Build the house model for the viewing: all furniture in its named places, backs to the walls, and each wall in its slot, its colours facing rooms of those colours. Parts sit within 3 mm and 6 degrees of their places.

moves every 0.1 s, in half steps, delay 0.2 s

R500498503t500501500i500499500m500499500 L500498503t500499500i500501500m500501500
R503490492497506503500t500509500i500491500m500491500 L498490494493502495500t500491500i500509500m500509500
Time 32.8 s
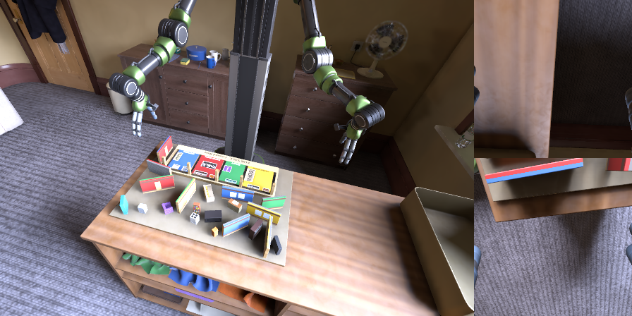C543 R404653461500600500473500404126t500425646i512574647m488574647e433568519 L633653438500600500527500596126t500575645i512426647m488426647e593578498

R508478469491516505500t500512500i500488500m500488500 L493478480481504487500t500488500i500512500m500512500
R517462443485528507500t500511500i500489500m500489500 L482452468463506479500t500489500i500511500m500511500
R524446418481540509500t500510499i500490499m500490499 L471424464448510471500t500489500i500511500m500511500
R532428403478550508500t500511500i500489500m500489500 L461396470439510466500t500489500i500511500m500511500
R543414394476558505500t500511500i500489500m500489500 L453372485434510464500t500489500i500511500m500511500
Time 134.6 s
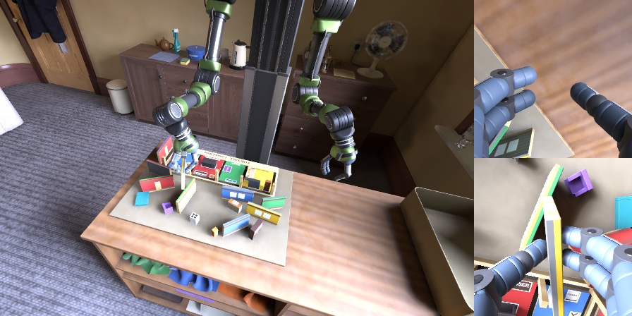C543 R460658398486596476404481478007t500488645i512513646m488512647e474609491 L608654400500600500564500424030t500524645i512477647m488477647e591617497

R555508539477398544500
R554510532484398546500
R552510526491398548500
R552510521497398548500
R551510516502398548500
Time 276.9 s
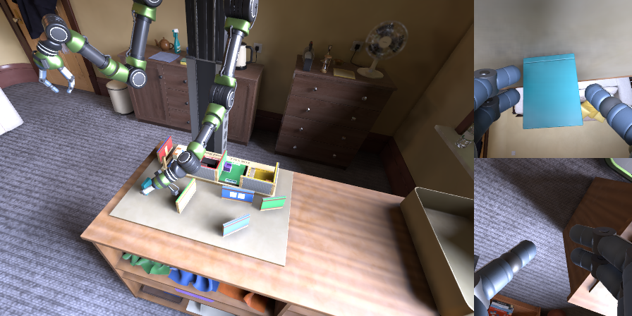C543 R323617464500600500595500531029t500476646i512523646m488523647e377621519 L418692401432570522458487410057t500537645i512464646m488463647e491619478

L496422501493532485500t500497500
L491414502486554472500i500502500
L489430502480574462500t500494500i500505500m500505500
L489452502473586457500t500499500i500501500m500501500
L491476502466592458500t500495499i500504500m500504500
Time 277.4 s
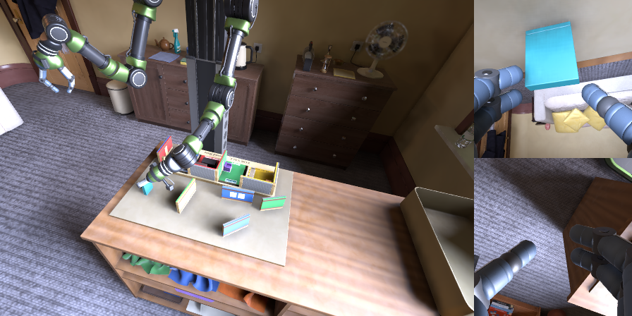C543 R323617464500600500595500531029t500476646i512523646m488523647e377621519 L417681401444577529441488420052t500534645i512466646m488466646e490618478

L494486502462594462500t500502500i500500501m500500501
L495490504455594467500
L495490507452592473500i500499500
L494486508453588480500
L494484511456582486500t500496501i500505500m500505500
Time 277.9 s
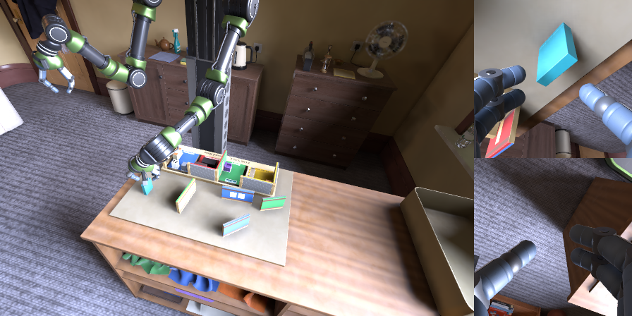C543 R323617464500600500595500531029t500476646i512523646m488523647e377621519 L417677401488595528404496474048t500533645i512468647m488468647e480609466

L494484508462570490500t500489501i500511500m500512500
L495488510469554495500t500497499i500503499m500503499
L498492504482534497500t500498500i500503500m500503500
Lt500498500i500501500m500502500
Lt500493499i500505499m500506499
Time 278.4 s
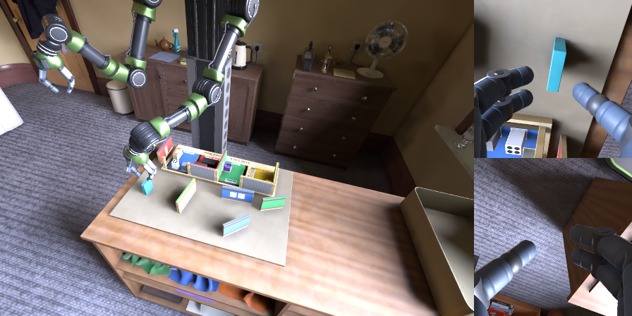C543 R323617464500600500595500531029t500476646i512523646m488523647e377622519 L416675402505600502403505524036t500527645i512474646m488474647e476610470

Lt500497500i500503500m500503500
Lt500498500m500502500
Lt500495499i500504499m500504499
Lt500499500i500501500m500501500
Lt500495499i500504499m500504499
L501514502498498501500t500500501i500500501m500500501
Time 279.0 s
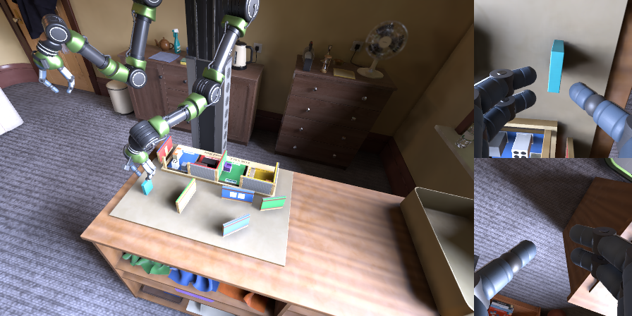C543 R323617464500600500595500531029t500476646i512523646m488523647e377621519 L415675402506600499404506528028t500522645i512478646m488478646e475610470

L501540502498496501500t500501501m500499501
L501560504498496501500
L503568503m500499500
L503556503498498501500t500501500
hold
